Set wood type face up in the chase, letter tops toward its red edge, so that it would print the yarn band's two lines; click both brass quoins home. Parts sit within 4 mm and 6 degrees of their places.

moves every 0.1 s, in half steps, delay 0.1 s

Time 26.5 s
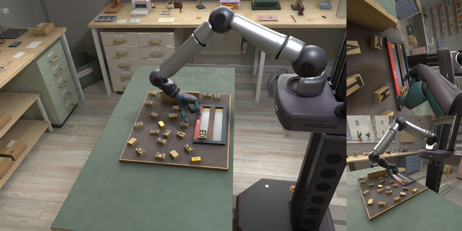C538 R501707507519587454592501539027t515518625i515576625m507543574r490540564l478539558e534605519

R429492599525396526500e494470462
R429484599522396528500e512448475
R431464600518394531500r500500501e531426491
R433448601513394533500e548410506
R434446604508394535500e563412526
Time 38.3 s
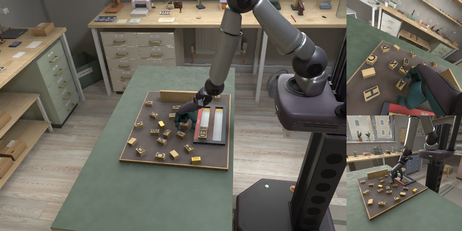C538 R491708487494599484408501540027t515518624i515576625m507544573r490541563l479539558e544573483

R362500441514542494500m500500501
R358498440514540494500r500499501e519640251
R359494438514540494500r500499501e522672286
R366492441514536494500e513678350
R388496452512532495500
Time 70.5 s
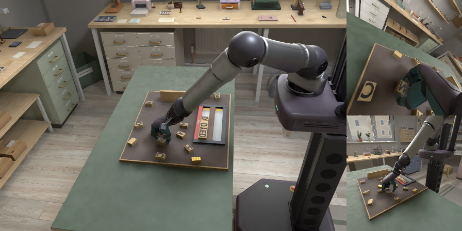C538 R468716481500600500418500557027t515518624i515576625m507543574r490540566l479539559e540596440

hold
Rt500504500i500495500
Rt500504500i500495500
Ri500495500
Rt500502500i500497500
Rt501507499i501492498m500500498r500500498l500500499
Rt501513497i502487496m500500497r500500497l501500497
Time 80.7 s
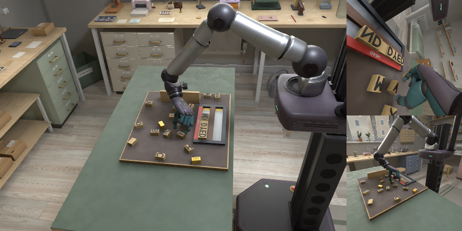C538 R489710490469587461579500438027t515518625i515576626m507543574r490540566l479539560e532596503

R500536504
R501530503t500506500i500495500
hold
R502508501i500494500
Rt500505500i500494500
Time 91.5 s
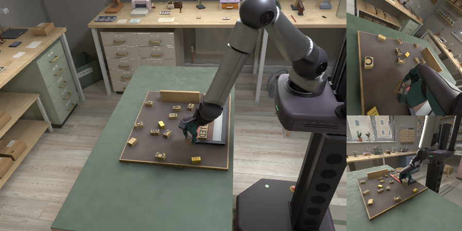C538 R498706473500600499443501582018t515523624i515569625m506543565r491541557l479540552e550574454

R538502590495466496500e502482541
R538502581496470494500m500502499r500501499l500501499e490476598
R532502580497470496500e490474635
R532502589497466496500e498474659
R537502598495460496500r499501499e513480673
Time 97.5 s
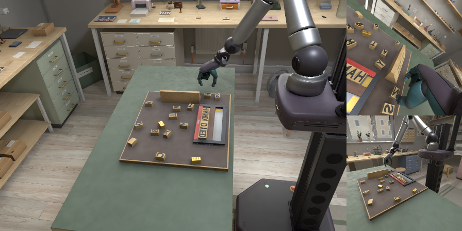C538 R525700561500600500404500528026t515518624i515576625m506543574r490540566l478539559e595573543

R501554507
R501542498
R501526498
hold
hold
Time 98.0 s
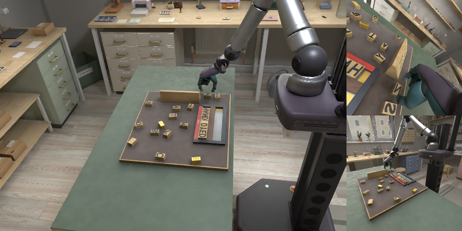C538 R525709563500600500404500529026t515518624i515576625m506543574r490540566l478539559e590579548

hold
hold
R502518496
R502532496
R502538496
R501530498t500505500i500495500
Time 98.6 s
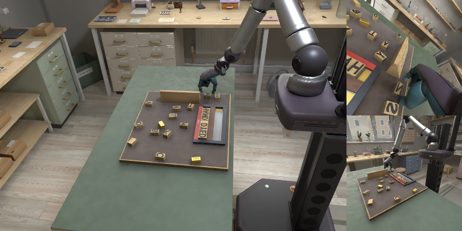C538 R525713563500600500404500529026t515518624i515576625m506543574r490540566l478539559e588581549

R501518498500500500500
R501508498t500505500i500495500
Rt500505500i500495500
Rt500501500i500499500
Rt501505499i501494499m500500499r500500499
Rt501511497i502489497m500500497r500500497l501501498
Rt501514496i502486496l501501497
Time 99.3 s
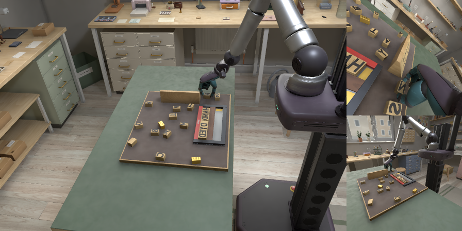C538 R525716563500600500404500529019t515524625i515571625m506543573r490540565l478539559e585584550

Rm500500497r500500497
Rt501514497i501486497m500500497r500500497l501501498
R501498498m500500497l501500498
R501476498m500500497r500500497l500500498
R501452498
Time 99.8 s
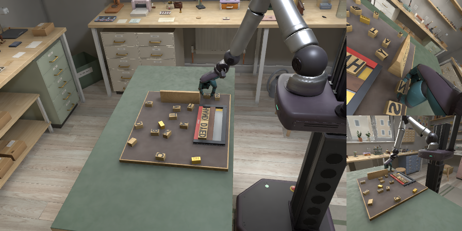C538 R525715563500600500404500529018t515524624i515570625m506544568r490540561l479540555e585584550

R501434498m500500497r500501497l500500498
R503430495
R502434477498498499500m500500497r500501498l500501498
R501442452
R503464417497496496500
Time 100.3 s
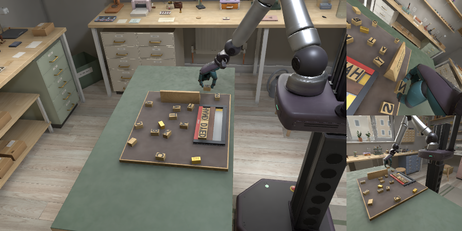C538 R525701561500600500404500528018t515524624i515570625m506544564r490541557l478540552e594575545

R503484388498496495500m500501499r500501499l500501499
R502508368499496493500
R502522359499494493500
R503538357499494493500r500501499
R505548358497494492500
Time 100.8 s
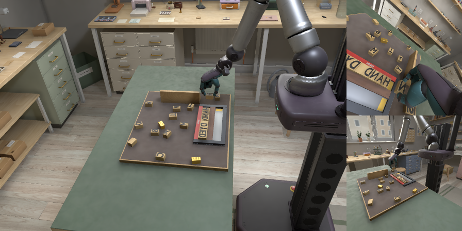C538 R525700536504600499403505525018t515524624i515570625m506545563r490542556l478542551e580565529

R505540358497494492500
R506522356499494493500
R506506356499494493500
R505502358499494493500
R505502367
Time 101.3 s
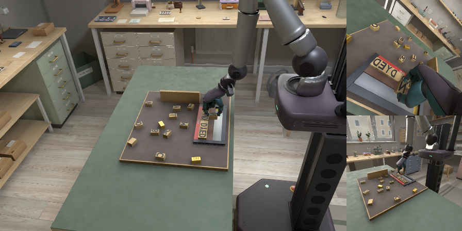C538 R526706505510599498403510521018t515524624i515570625m506545563r490543556l478542551e560566509

R503502379498496495500
R504506404
R505512431497496496500
R503522462499498497500
R501528485
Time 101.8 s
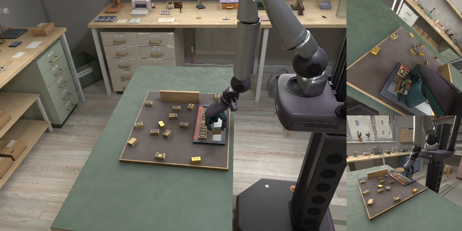C538 R527707483513599497403514518018t515524624i515570625m506545563r490543556l478542551e553565488

R501524498
hold
R502506501
hold
hold
hold
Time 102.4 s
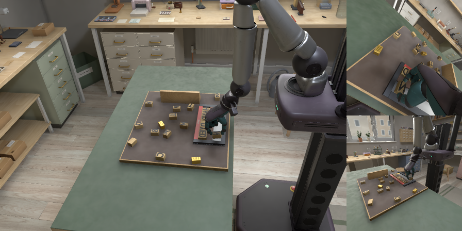C538 R527710481514599497403514518018t515524624i515570625m506545563r490543556l478542551e549569487

hold
hold
R503502504
hold
R505502504
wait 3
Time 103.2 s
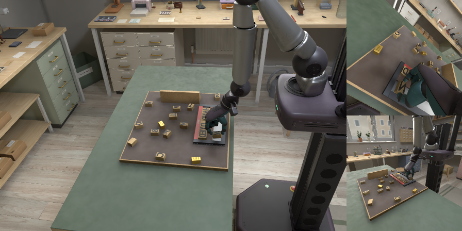C538 R527710482514599497403514518018t515524624i515570625m506545563r490543556l478542551e549569487

R500506500499500502500
R501510498
R498510499
R496508500
R498508499501500507500
R504512497502500514500
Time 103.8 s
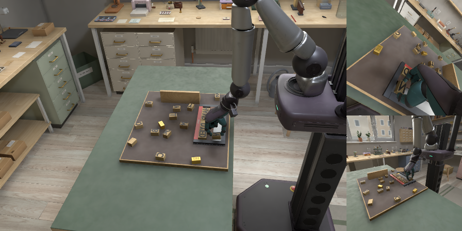C538 R526712482513599497403514518018t515524624i515570625m506545563r490543556l478542551e547570487

R509514495503500521500
R512514495505500522500t500515496
R509510495503500517500
hold
hold
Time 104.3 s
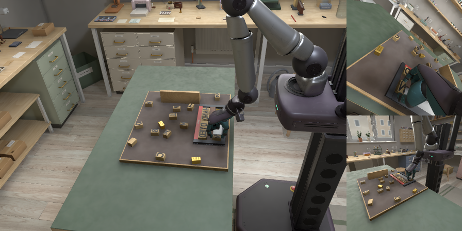C538 R527714480500600499402500518018t514524624i515570625m506545563r490543556l478542551e541577487

hold
hold
Rt500507499i501493499
Rt500499500i500499500
Rt500498500i500502500
Rt500497500i500503500
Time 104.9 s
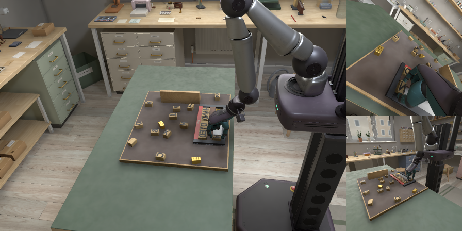C538 R527714480500600499402500518019t514523624i515571625m506545563r490543556l478542551e540578487

hold
hold
Rt500498500m500499505r500500503l501498504
Rt501499500m500498507r500499504l500499503
Rt501499500m500499507r500498507l501498505
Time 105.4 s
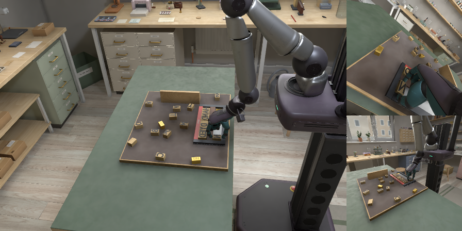C538 R527714480500600499402500518024t514520624i515574625m506544566r490542558l478540553e540578487

Rm500500506r500499504l500500503
R504490502t500499500i500501500r499500503l500500503
R504472502r500500502l500500502
R493460510502500501500t500498500i500502500m500501501r500500502
R480462523r500500502l501500501
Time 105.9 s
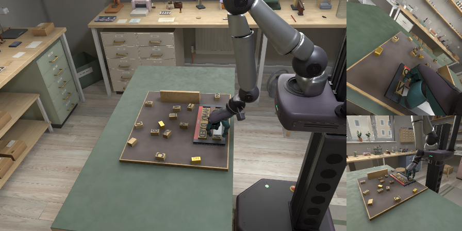C538 R527711481500600499402500518025t515519624i515575625m506543573r490541564l478540558e542576487

R454474544504500500500m500500501l501500501
R430488566507502499500r500499501
R413498582510502498500r500499501
R403500590510502498500l500500501
R400500596510502498500
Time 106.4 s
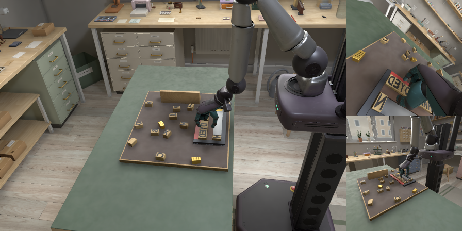C538 R514707492500600504402500519027t515518624i515576625m507543574r490540566l479539559e549569490

R397500597510502498500
R397500597510502498500
R397502597510502498500
R398500595512502499500
R398502595512502499500
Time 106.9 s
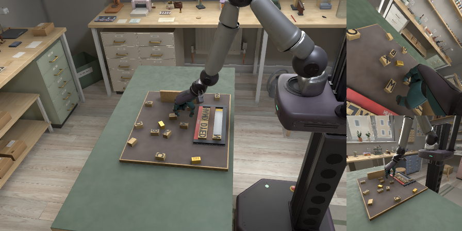C538 R491707514503599511402501520027t515518624i515576625m507543574r490540566l479539560e546572496

R398500595511502501500
R397500597509502500500
R397500597510500498500
R398500595512500499500
R402502592512502499500
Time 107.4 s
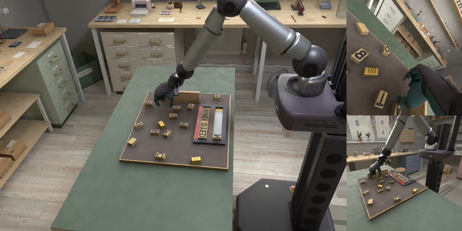C538 R469707535505598518402501521027t515518624i515576625m507543574r490540566l479539560e539582501

R410500585509502500500
R423502571509502500500
R442504554
R463510535
R482514518
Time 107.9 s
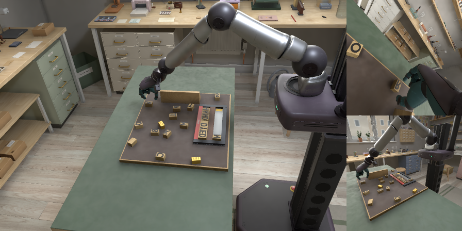C538 R451707551506597524402500522027t515518624i515576625m507543574r490540566l479539560e532595504

R495514506502500501500
R502510501
hold
hold
hold
hold
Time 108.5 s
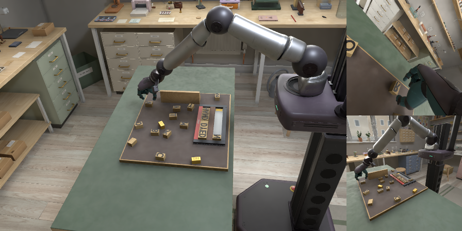C538 R450709553506597525402500522027t515518624i515576625m507543574r490540566l479539560e531599505

hold
hold
R501500498
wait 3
R501516498
R501532498
R501538498
R502532501t500505500i500494500
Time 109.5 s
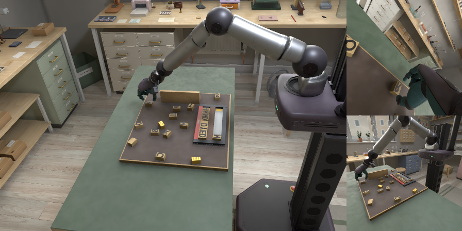C538 R449711552506597525402500522027t515518624i515576625m507543574r490540566l479539560e530601505

hold
Ri500494500
Rt500504500i500494500
Rt501501500i501497500
Rt501507499i501492498m500500499r500500499l500500499
Rt501512497i502487496m500500497r500500497l500500497
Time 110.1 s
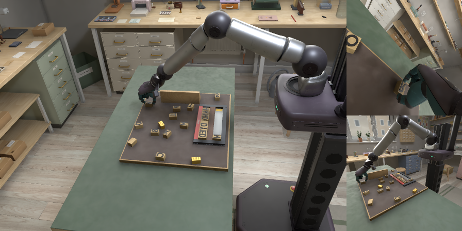C538 R449715552506597525402500522020t515522624i515570626m507543574r490540566l479539560e529603505

R503502499t501514497i502486496l501500497
Rt501515497m500500497r500500497
Rm500500497r500500497l501501498
R502496501m500500497l501500498
R502476501m500500497r500500497l500500498
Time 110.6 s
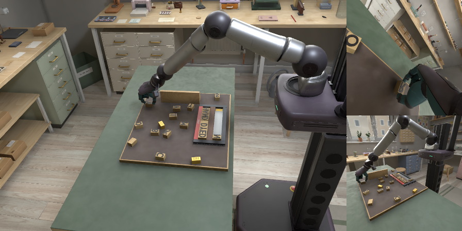C538 R449715552506597525402500522018t515523624i516568625m507543570r490540562l479540556e529603505

R504454497500504500500
R515446487500516500500m500500497r500501497l500500498
R531456473499534497500
R552474457497558496500m500500497r500501498l500501498
R567488444498580495500
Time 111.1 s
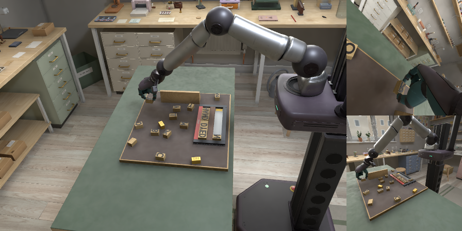C538 R452708551508597524405500530018t515523624i516568625m507543565r490541558l479540553e530598498

R581494435500596496500
R588494429500604496500m500501499r499501499l500501499
R591494427499608497500
R595498428499608497500
R597500429497608496500m500501500r500502499e517556410
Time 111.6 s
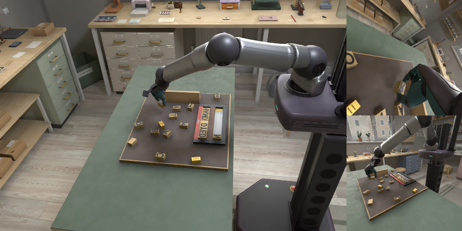C538 R469706536523597511444504583019t515523624i516568625m507544563r490542556l478542551e528607457

R599502428496610498500e515540436
R600502427496610498500
R602502427495610497500
R602502427494608499500
R602502427494608499500
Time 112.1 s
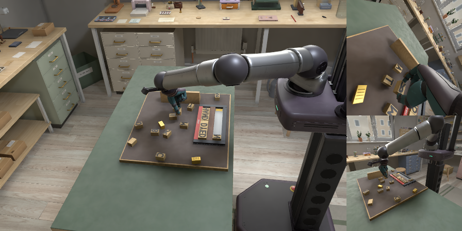C538 R489706519523597488522507597019t515523624i516568625m507545563r490543556l478542551e531614443

R603502426496608500500
R605502427496610500500e514474489
R606502425495610502500e518470486
R604502424496608505500e520466485
R599502426496602503500t502515497i501487497e522460486
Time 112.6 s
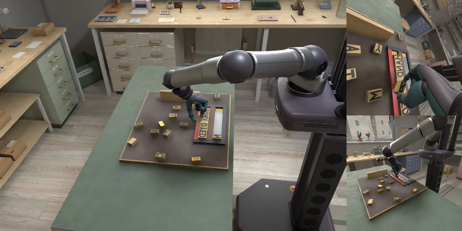C538 R508706504506596474581510558019t515523624i516568625m507545563r490543556l478542551e534609440

R591502433496594503500e524460487
R573506447497576501500
R555512460497556501500
R532520476498532499500
R518528491
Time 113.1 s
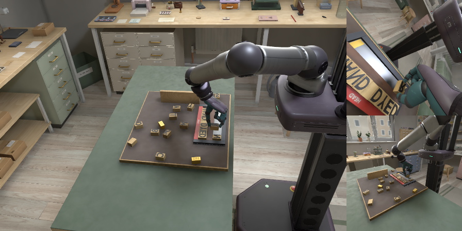C538 R527706489484596476598514489019t516523624i515569625m507545563r490543556l478542551e539603437

R507526499500504500500
hold
R502508501
hold
hold
